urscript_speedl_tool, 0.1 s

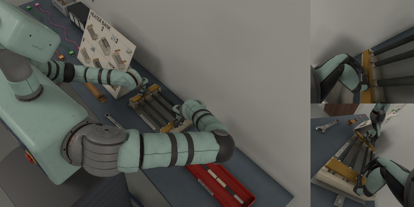R 86 946 688, 1 100 -1, -43 1 90, 11, tips 15 23 91, 15 56 91, 6 36 62. L -65 952 862, 0 100 -1, -35 -1 -94, 9, tips 15 -24 90, 14 -55 91, 5 -36 59. Base. Camera 1011, -1 77 64, 100 1 0

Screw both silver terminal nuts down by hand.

speedl(in_tool([0.012, 0.004, 0.008, -0.02, 0.01, -1.49]), a=5) # right
rq_move(222) # right
set_thumb([0.000, 0.000, 0.000]) # right
set_index([0.000, 0.000, 0.000]) # right
set_middle([0.000, 0.000, 0.000]) # right
speedl(in_tool([0.003, 0.010, -0.004, 0.03, 0.02, -1.32]), a=5) # left
rq_move(225) # left
set_thumb([0.000, 0.000, 0.000]) # left
set_index([0.000, 0.000, 0.000]) # left
set_middle([0.000, 0.000, 0.000]) # left
set_base([0.000, 0.000, 0.00])
